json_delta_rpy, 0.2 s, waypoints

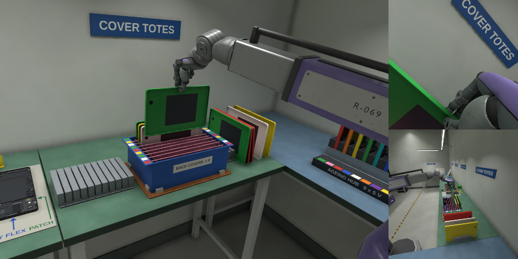R 817 102 311, 26 -12 -96, 96 -3 26, 0, tips 15 41 121, 24 53 121, 6 54 122, -8 29 65, -17 31 57. Base. Camera 51 597 539, 74 -55 -38, -57 -82 9

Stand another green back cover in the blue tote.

{"arm": {"position": {"x": 0.0, "y": 0.0, "z": -25.0}, "rotation": {"roll": -0.3, "pitch": -0.9, "yaw": 0.5}, "thumb": {"thumb_x": 0.4, "thumb_y": 14.0, "thumb_z": -6.0}, "index": {"index_x": -1.7, "index_y": -5.4, "index_z": -1.5}, "middle": {"middle_x": -0.7, "middle_y": -8.0, "middle_z": -3.9}, "ring": {"ring_x": -0.2, "ring_y": 0.1, "ring_z": -1.8}, "little": {"little_x": 1.1, "little_y": -0.7, "little_z": 1.6}}, "base": {"forward": 0.0, "left": -0.2, "turn_left": 0.0}}
